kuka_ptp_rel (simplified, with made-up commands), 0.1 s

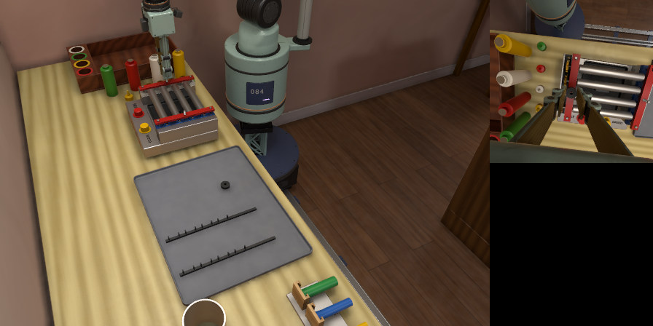R joints 54 15 136 0 29 -162, 306 -386 172, 0 0 -100, 96 30 0, 28. Torso joints 34. Base. Camera 1701 -249 980, -73 8 -68, 11 99 0

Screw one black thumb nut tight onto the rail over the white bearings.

PTP_REL {A1 -0.01, A2 0.09, A3 0.06, A4 -0.01, A5 -0.15, A6 0.01}
GRIP(17.5)
